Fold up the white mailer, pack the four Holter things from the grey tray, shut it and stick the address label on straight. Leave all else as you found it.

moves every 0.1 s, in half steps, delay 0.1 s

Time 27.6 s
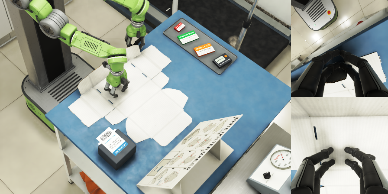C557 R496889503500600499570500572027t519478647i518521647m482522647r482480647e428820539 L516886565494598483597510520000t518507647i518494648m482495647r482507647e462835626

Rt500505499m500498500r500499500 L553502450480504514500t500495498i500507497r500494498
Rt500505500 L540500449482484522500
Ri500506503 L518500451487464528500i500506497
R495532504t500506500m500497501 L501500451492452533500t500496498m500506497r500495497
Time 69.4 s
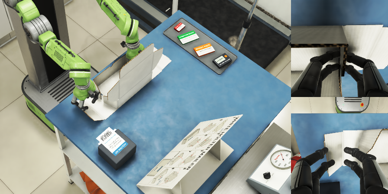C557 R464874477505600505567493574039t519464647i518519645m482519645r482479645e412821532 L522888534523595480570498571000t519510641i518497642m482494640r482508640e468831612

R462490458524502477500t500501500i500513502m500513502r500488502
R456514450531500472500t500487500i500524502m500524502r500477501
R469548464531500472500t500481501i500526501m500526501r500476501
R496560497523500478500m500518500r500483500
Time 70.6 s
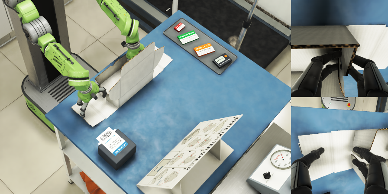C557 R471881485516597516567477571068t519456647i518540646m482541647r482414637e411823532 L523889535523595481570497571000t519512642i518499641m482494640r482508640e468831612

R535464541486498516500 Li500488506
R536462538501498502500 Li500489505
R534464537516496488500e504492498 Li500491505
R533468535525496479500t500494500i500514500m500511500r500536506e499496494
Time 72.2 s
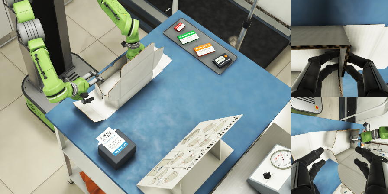C557 R469858483551566556545425548080t519452647i518548646m482548647r482452647e407814521 L523889534523595480570498571000t519509641i518495641m482494640r482508640e468831613

R433538426515500486500
R458528454507500492500
R485512483
hold
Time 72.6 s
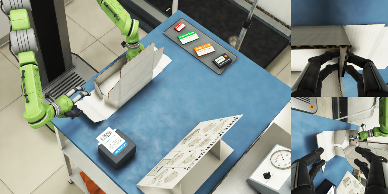C557 R458863471557554562536416540080t519452647i518548646m482548647r482452647e404809504 L522889534523595480570498571000t519509641i518495641m482494640r482508640e468831613

R502500504499500503500
hold
Li500503502
Li500507501
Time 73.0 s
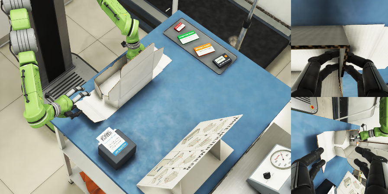C557 R458863471557554562537416540080t519452647i518548646m482548647r482452647e404809504 L522889534523595479570498571000t519508641i518494641m482494640r482508640e468831613

hold
hold
Li500507501
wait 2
Re499508503
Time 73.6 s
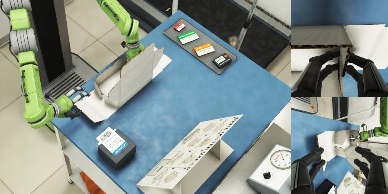C557 R458863471557555562537416540080t519452647i518548646m482548647r482452647e404809504 L522889534523595480570498571000t519509641i518496641m482494640r482508640e468831612

hold
hold
R492526488503500496500t500505500i500494500m500495500r500505500
R486554480506500495500t500510500i500489500m500489500r500511500
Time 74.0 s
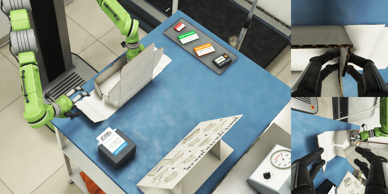C557 R458863471557555562537416540080t519452647i518548646m482548647r482452647e404810505 L522889534523595480570498571000t519510641i518496641m482494640r482508640e468831612

R490564485508500494500t500503500i500495500m500495500r500505500
R503554501505500493500t500512499i500482498m500482498r500518498e513446440
R519540524504500494500t500503500i500497500m500497500r500503500
R533526535503502496500t500504500i500498500m500498500r500502500
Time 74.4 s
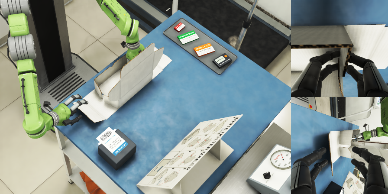C557 R457874469559548565533412535062t519460647i518538646m482538646r482462646e405804493 L522889534523595480570498571000t519510641i518496641m482494640r482508640e468831612

R537512535504502498500i500503501r500497501
R535494532
R533484531501500497500
R534484539
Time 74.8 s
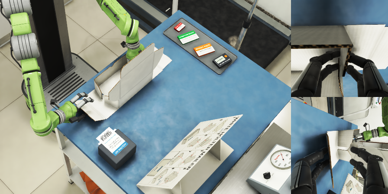C557 R463877476560545566531411533056t519464647i518536646m482536646r482464647e408806496 L522888534523595480570498571000t519510641i518496641m482494640r482508640e468831612

R546492549499500503500
R556500560493500508500
R557492563486500513500r500501500
R555480562482500518500r500502500
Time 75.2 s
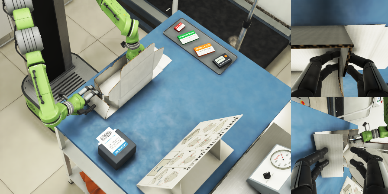C557 R471875484559549564533413536056t519464647i518536646m482536646r482462647e409809508 L522888534523595480570498571000t519510641i518497641m482494640r482508640e468831612

R548480552480498519500
R539486543482498518500r500501500
R526494525488500512500
R513498514494500505500r500499500
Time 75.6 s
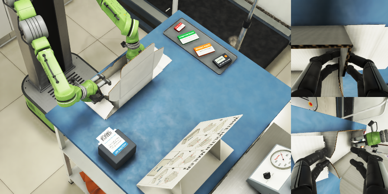C557 R481872495551564557543423547056t519464646i518536646m482536646r482464647e411811523 L522888534523595479570499571000t519510641i518496641m482494640r482508640e468831612

Rr500499500
hold
hold
R493486490t500497500i500503500m500504500r500496500
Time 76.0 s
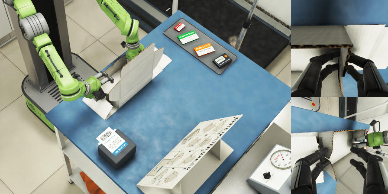C557 R482871497550567554545426550056t519464647i518536646m482536646r482464646e411811526 L522888534523595480570498571000t519510641i518496641m482494640r482508640e468831612

R484470481t500491500i500509500m500509500r500488500
R475460472499500503500t500489500i500512500m500512500r500483500
R469458468495500504500t500491500m500509500r500484499
R466456461491500509500r500486499
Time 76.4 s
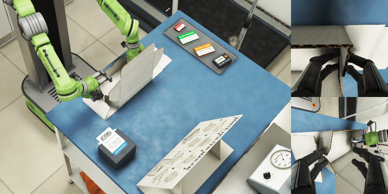C557 R479866494550568554546426550071t519456647i518543647m482543647r482458647e410809524 L522888534523595479570499571000t519510641i518496641m482494640r482508640e468831612

R460456455486500513500r500496500
R452478448484500517500r500503500
R445504442480500519500r500506501
R443520439480500519500
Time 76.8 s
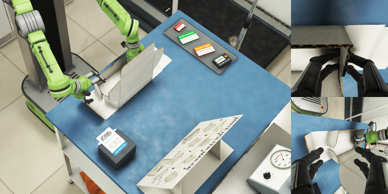C557 R471859484544576548552435556080t519452647i518548647m482548646r482447646e408804522 L522888534523595479570499571000t519510641i518496641m482494640r482508640e468831612

R450522442482500518500r500503500
R466518461486500513500
R483510479493500508500
R495504494
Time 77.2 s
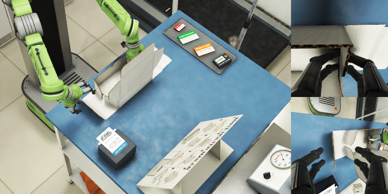C557 R460863473535586538558448563080t519452647i518548647m482548646r482452647e407804519 L522888534523595480570498571000t519510641i518497641m482494640r482508640e468831612

hold
R501500502498500501500
hold
hold
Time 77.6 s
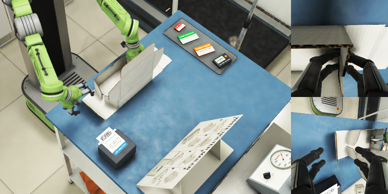C557 R459864472534587537559450564080t519452647i518548647m482548646r482452646e407804519 L522888534523595480570498571000t519510641i518496641m482494640r482508640e468831612

hold
R514534502492500502500
R527570505485500505500
R532586516483500506500
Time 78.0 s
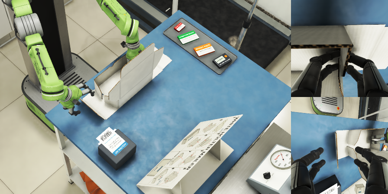C557 R460865472534587535559451565080t519452647i518548647m482548646r482452646e407806520 L522888534523595480570498571000t519510641i518497641m482494640r482508640e468831612

R532576520483500506500
R532564529486500507500
R534550533488502508500
R536530538490502507500
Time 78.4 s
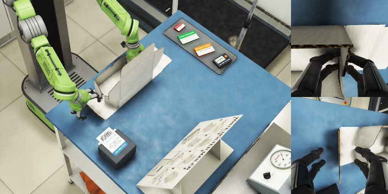C557 R467881475529592526561461570080t519452647i518548647m482548646r482452646e410813525 L522888534523595480570498571000t519510641i518496641m482494640r482508640e468831612

R537514540494502505500
R534504537495500503500
R528500531497500504500
R522488523489500510500
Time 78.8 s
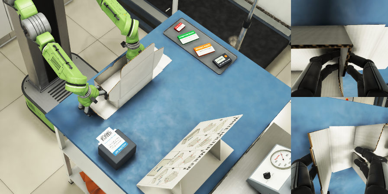C557 R474885483526594521563467571080t519452647i518548647m482548646r482452646e411816530 L522888534523595480570498571000t519510641i518496641m482494640r482508640e468831612

R520476519480502519500
R520470519476502523500t500502500
R521470521476502523500t500503500
R521472521480500519500t500504500r500504501
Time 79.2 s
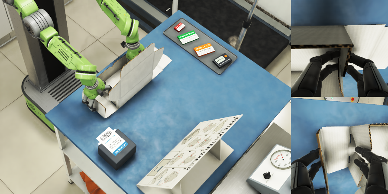C557 R477882487515598509566483573082t519449646i518548647m482548646r482450646e413815535 L522888534523595480570498571000t519510641i518497641m482494640r482508640e468831612

R520476519486500513500
R515484513493500508500t500505500
R509492509t500506500r500505500
hold
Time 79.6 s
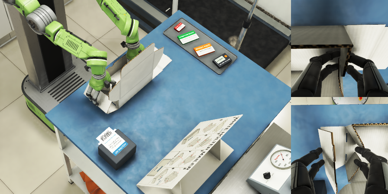C557 R480877490505600498567498574082t519450646i518548647m482548647r482450647e416813538 L522888534523595480570498571000t519510641i518496641m482494640r482508640e468831612

R504500503500500500500t500506500
Rr500504500
hold
hold
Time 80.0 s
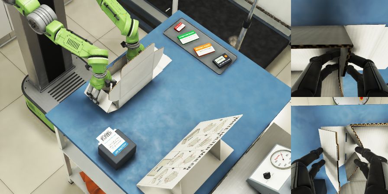C557 R480876490504600497567499574080t519451646i518548647m482548647r482452647e416813538 L522888534523595480570498571000t519510641i518497641m482494640r482508640e468831612

R512484512513500489500m500501500
R519466522523498480500i500501500
R525460528529498473500t500506500
R528466531528498475500t499506501
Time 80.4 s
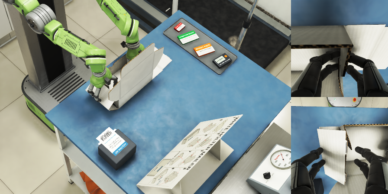C557 R482872493513599506566487574081t519451646i518548647m482548647r482452647e416812538 L522888534523595480570498571000t519510641i518497641m482494640r482508640e468831612

R532476533522498481500
R532488533516498488500
R524498526512500492500r500504501
R514506515508500494500t500503500
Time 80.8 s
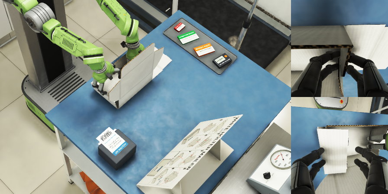C557 R488865499523596518564471572078t518455647i518548647m482548647r482454646e415810537 L522888534523595479570498571000t519510641i518496641m482494640r482508640e468831612

R505508506
Rt500499500
Rt500498500r500498500
Rt500497500r500497500
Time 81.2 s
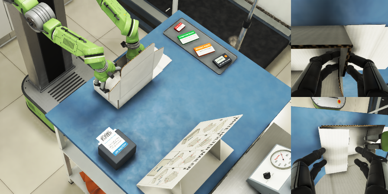C557 R489865500525595519563469571075t518457647i518548647m482548647r482456647e415809537 L522888534523595479570499571000t519510641i518496642m482494640r482508640e468831612

Rt500496500
Rt500495500r500496501
hold
Rt501496500r500497501
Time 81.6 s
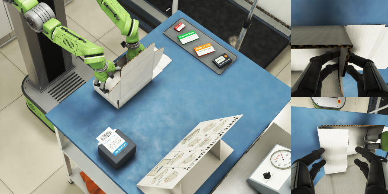C557 R489865500525595519563469571078t518454647i518548647m482548647r482453646e415809537 L522888534523595479570499571000t519510641i518496642m482494640r482508640e468831612

Rt501496500
hold
hold
hold
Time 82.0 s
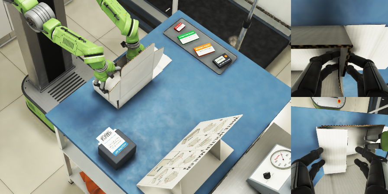C557 R489865500525595519563469571081t519451647i518548647m482548647r482451647e415809538 L522888534523595479570499571000t519510641i518496642m482494640r482508640e468831612

R485498487513498494500t500495500i500503500m500503500r500496500
R469490473519498489500t500489500i500508500m500508500r500490500
R455498457522498485500t500487500i500509500m500509500r500488500
R448516452520498486500t500490499r500493500
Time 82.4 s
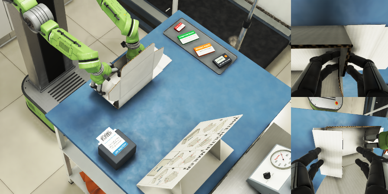C557 R485863497529592526561461569094t519443647i518553647m482553647r482445647e414809536 L522888534523595479570499571000t519510641i518496641m482494640r482508640e468831612

R448536452519498489500t499498500r500499500
R454550460517500489500t499503500
R472560478516500492500t500505501
R490560498513500494500r500501500
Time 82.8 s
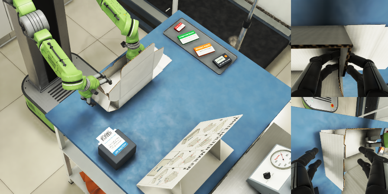C557 R476871488537585538557447563102t518439646i518557647m482557647r482441647e411810529 L522888534523595479570499571000t519510641i518496641m482494640r482508640e468831612

R510536515509500496500t500502500
R521506525506502495500
R523478524507500492500
R519464520512500488500
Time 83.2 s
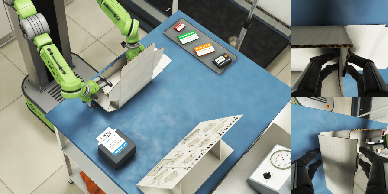C557 R478876492540580544554440559099t518442647i518558647m482557647r482442647e411812527 L522888534523595480570498571000t519510641i518496641m482494640r482508640e468831612

R518458518520500481500
R519464522523500480500
R524476526517500485500
R527486529
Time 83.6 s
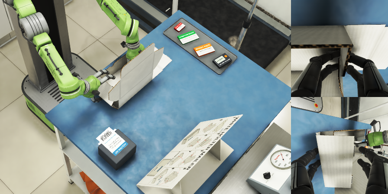C557 R482868496549569554546427551100t518442646i518558647m482558647r482441647e410811526 L522888534523595480570498571000t519510641i518497641m482494640r482508640e468831612

R520496523r500501500
R510500511
hold
Rt501501500
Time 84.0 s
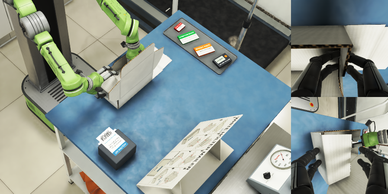C557 R485867499550568555546426550100t518442646i518558647m482558647r482441647e411811527 L522888534523595479570499571000t519510641i518496641m482494640r482508640e468831612

Ri500497500m500497500
R500502500i500492500m500492500
R499504498i500488500m500488500
R498506496i500488500m500488500
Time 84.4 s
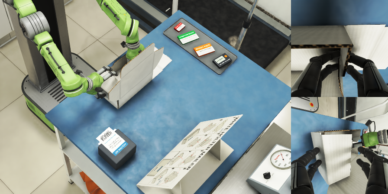C557 R485867499550567555546426550095t519442646i518553647m482553647r482442646e411811527 L522888534523595480570498571000t519510641i518496641m482494640r482508640e468831612

R498508496t499500500i500488500m500488500
R498508496t499501500i500499500m500499500r500502500
R496506497t500508501i500494500m500494500r500511501
R496506497
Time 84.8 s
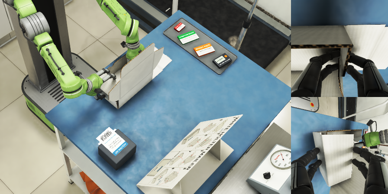C557 R484869498550567555545426550085t518442646i518543647m482543647r482442646e411811527 L522888534523595480570498571000t519510641i518496641m482494640r482508640e468831612

R499506498t500510500i500491499m500491499r500512500
R499504498t500509500i500492499m500492499r500511500
R498504496t500508499i500492499m500492499r500510499
R498506496t500507500i500493500m500493500r500509500
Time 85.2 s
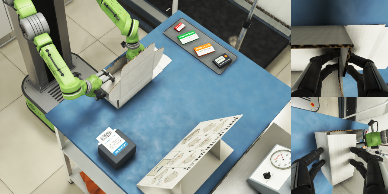C557 R483870498550567555546426550065t519453647i518534646m482534646r482453647e411811526 L522888534523595480570498571000t519510641i518496641m482494640r482508640e468831612

R498506496t500507500i500493500m500493500r500509500
R499506498t500508499i500493499m500492499r500509499
R499504498t500508499i500493499m500493499r500509499
R499504498t500507499i500493499m500493499r500509499
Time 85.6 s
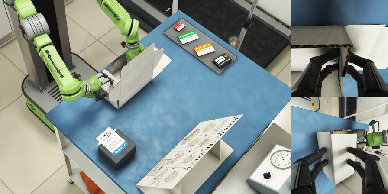C557 R483871497550567555545426550049t519461646i518526645m482526645r482461646e411812526 L522888534523595480570498571000t519510641i518496641m482494640r482508640e468831612

Rt500506500i500494500m500493500r499508500
Rt500506500i500494500m500493500r499508500
Rt500506500i500495500r499507500
Rt500506499i500495499m500494499r499508499
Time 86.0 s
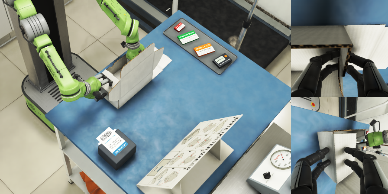C557 R482871497550567555545426550035t519468646i518519645m482520645r482468646e411812525 L522888534523595480570498571000t519510641i518496641m482494640r482508640e468831612

Rr499506499
Rt500503500i500498500m500498500r499504499
Rt500501501i500501501r500502500
R501502502498500501500t500502500i500499500m500498499r500505499
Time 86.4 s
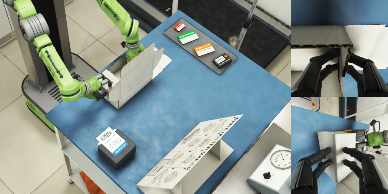C557 R482871497550567555546426550028t519472646i518516644m482517645r482471646e411812525 L522888534523595480570498571000t519510641i518496641m482494640r482508640e468831612

R501510502486500513500t500504499i500496499m500495499r500507499
R502518504473500527500t500505499i500494499m500494499r500508499
R504522505463500534500
R505526506462500536500t500503500i500495499m500495499r500504500
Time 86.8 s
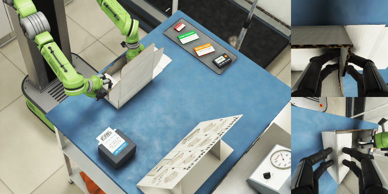C557 R482874496541579546553438558022t519476645i518514645m482514645r482477645e411812528 L522888534523595480570498571000t519510641i518496641m482494640r482508640e468831612

R505530506462500536500
R504534505462500536500m500496499
R504532503463500534500t500502500i500496499m500495499r500503499
R501530502467500529500t500502499i500494498m500494498r500504498
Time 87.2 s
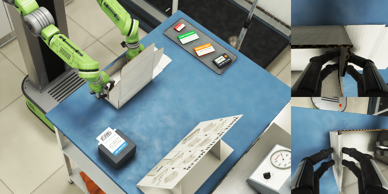C557 R483879497520595522564470570019t519478645i518513644m482513644r482479645e414813535 L522888534523595479570499571000t519510641i518496642m482494640r482508640e468831612

R498522501478500519500t500503499i500493497m500492497r500506498
R495516498494500510500t500503499i500491497m500491497r500506498
R493510495507500497500t500503499i500491497m500491497r500507498
R489506492514500489500t500504499i500490497m500490497r500508498
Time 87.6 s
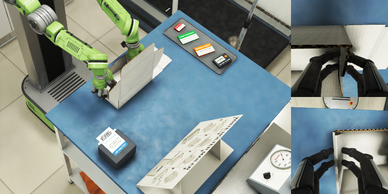C557 R483881497510599511567485573016t519480645i518512644m482511644r482480644e417813538 L522888534523595479570499571000t519510641i518496642m482494640r482508640e468831612

R489504492516500488500t500505499i500489496m500489496r500509498
R488502490514500489500t500505499i500486495m500486495r500509498
R489502492512500492500i500484493m500484492r500509497
R489500492506500495500t500505498i500482491m500482491r500510497
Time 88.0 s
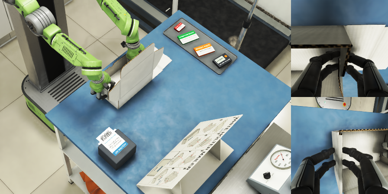C557 R483881496519596520565472571015t519482644i518513645m482513645r482483643e415813536 L522888534523595479570499571000t519510641i518496642m482494640r482508640e468831612

R492500493504500498500i500480490m500480490r500510497
R495502494501500502500t500505497i500479489m500479489r500511496
R496508495491500509500t500506498i500478489m500478489r500512496
R496516497480500519500t500507498i500477488m500477488r500513496
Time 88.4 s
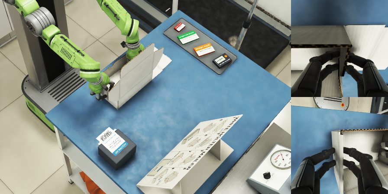C557 R482881496520596522565470570013t519483643i518512645m482512645r482484643e414813535 L522888534523595479570499571000t519509641i518496642m482494640r482508640e468831612

R497522499476500523500i500477487m500477487r500514495
R500526500476500525500t500507498i500477488m500478488r500514495
R500528500476500525500t500507497m500479488r500514495
R500530500479500521500t500508496i500481490m500481490r500516494
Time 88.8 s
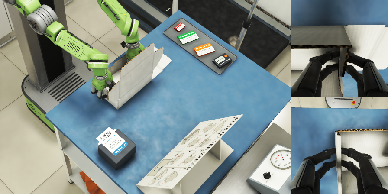C557 R482883496506600505568493573005t519486643i518506642m482507642r482486641e417814538 L522888534523595479570499571000t519509641i518496642m482494640r482508640e468831612

R498528501487500515500t500509496i500482490m500481490r500517494
R497528499t500510496i500481490m500481490r500518493
R496526497i500481490m500480489r500520492
Rt500512495i500480489m500480489r500521491
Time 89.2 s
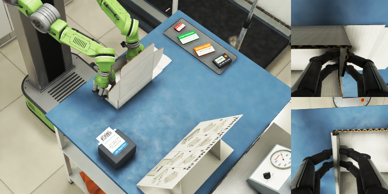C557 R482883496498600496568504573003t519486642i518505640m482505641r482486641e420813540 L522888534523595479570499571000t519509641i518496642m482494640r482508640e468831612

R496526497502498499500t500510496i500482491m500482491r500519493
R501522493491498486500t500506498i500487495m500487494r500513496
R505514487480500472500t500503499i500491497m500491496r500509498
R507508483474500464500t500500501i500494499m500494498r500506499
R510502480470498461500t500499501i500497500m500495499r500504500
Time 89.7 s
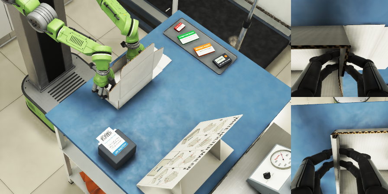C557 R483883496507599489568503573004t519485642i518505640m482505642r482485642e414816543 L522888534523595479570499571000t519509641i518496642m482494640r482508640e468831612

R510498480467498460500i500498500m500496498r500502500
R511494481466500461500t500499500i500499500m500496498r500501500
R510494484466500461500i500499500r500499500
R510496484466500461500t500498500i500499500m500496498
